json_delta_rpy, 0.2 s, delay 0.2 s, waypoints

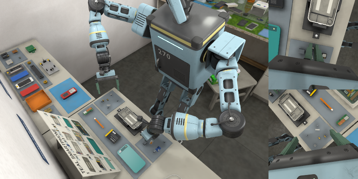R 434 -197 961, 26 43 -87, 87 -50 1, 110. L 446 157 875, 1 -33 -94, -100 0 -1, 9. Base. Camera 810 514 1845, -42 -51 -75, -74 67 -4

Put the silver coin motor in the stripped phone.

{"right": {"position": {"x": -0.4, "y": -0.5, "z": -0.1}}, "left": {"position": {"x": -1.0, "y": 0.4, "z": -1.9}, "rotation": {"roll": 15.7, "pitch": 0.4, "yaw": 0.1}, "grip": 0.07}, "base": {"forward": -0.1, "left": 0.3, "turn_left": 0.0}}
